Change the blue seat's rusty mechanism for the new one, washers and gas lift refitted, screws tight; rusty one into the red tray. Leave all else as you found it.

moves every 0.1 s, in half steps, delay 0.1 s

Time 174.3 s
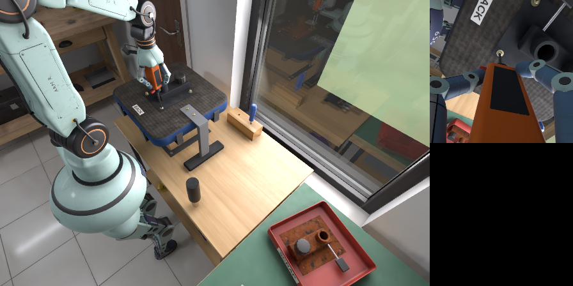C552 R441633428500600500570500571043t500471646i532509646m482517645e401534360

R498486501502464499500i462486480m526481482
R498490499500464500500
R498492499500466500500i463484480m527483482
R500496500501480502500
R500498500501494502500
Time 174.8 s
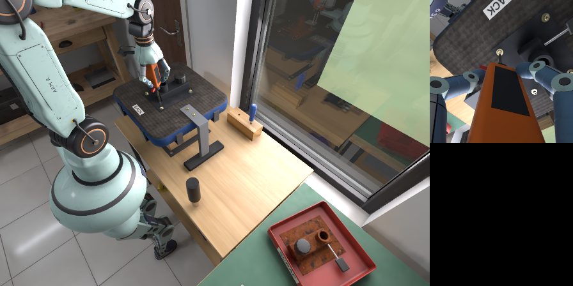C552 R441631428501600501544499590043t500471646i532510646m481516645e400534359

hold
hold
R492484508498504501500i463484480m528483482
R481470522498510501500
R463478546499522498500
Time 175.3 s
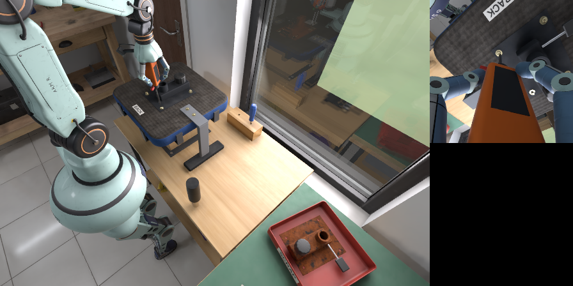C552 R440629429500600501545499589043t500471646i532509646m481517645e400534359

R444494568499534498500
R433502579500540500500i463483480m528484482
R435504579502540499500
R447508563502532501500
R462510544502524501500
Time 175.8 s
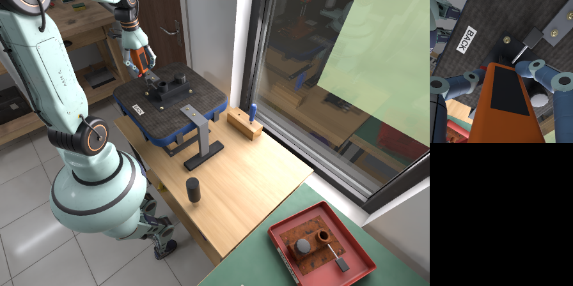C552 R425628448502600500571499571042t500472646i533508646m482518645e404534368

R483506521
hold
hold
hold
R496500495
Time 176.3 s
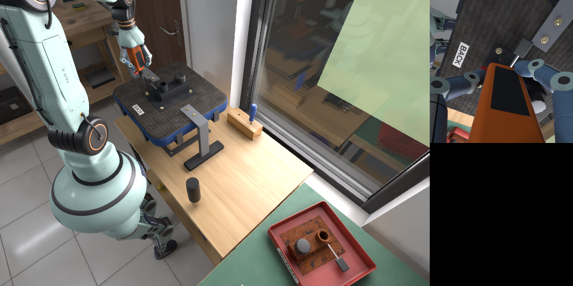C552 R421629452501600501576499565042t500472646i533507646m482518645e404535372

R493500490i463486481
R495502491
R499502496
R499504498
R500506500
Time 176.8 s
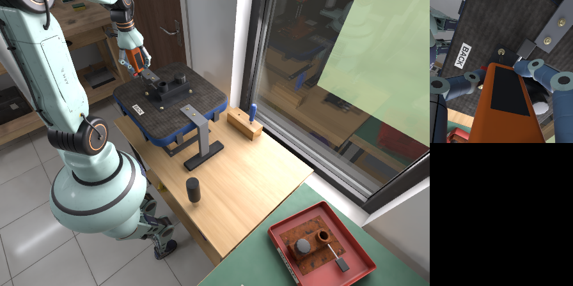C552 R420630450501600501576498565042t500472646i533507646m482518645e404535371

R500508500
R500508500i462487481
R500508500
R500508500
hold
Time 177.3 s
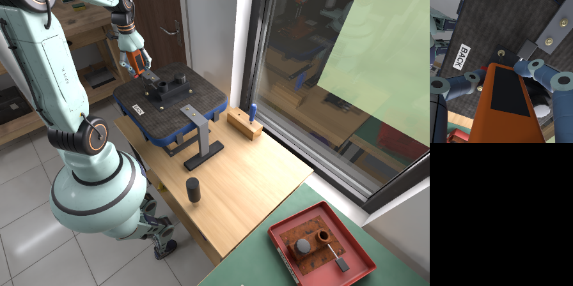C552 R421632450501600501576498565042t500472645i533507646m482519645e404535372

hold
R500510500
R499512498
R499514498
R500516500
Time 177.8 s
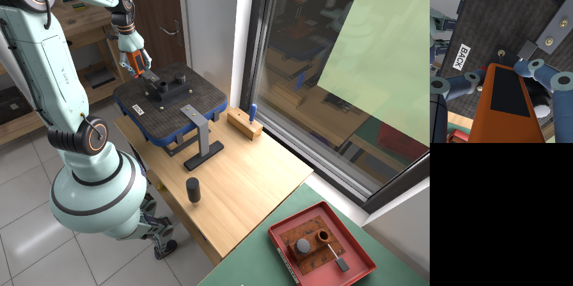C552 R420632450501600501576498565042t500472645i533507646m483519645e404535372

hold
R500516500i461489481m524478483
hold
hold
R499516498
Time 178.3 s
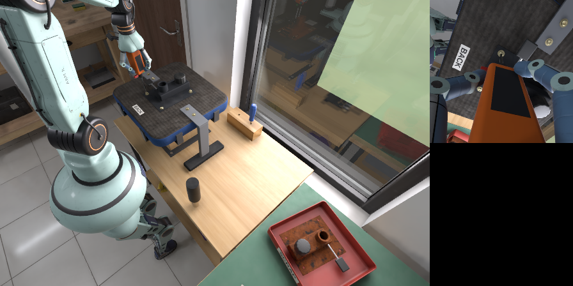C552 R420633450501600502576498565042t500472645i532508646m482518645e404535372

hold
hold
R500516500
hold
hold
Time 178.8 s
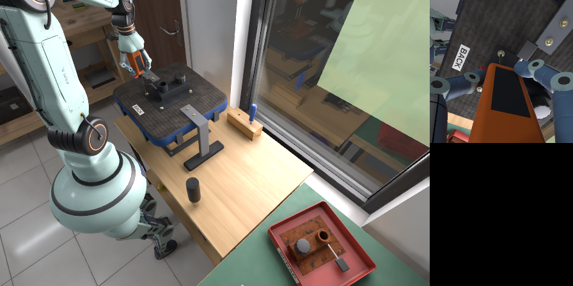C552 R420633450501600502576498565042t500472645i532508646m482518645e404535372

hold
R499516498
hold
hold
hold
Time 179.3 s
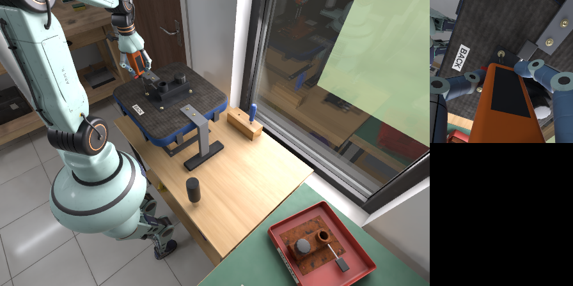C552 R420633450501600502576498565042t500472645i532508646m482518645e404535372

hold
R500514500
hold
hold
hold
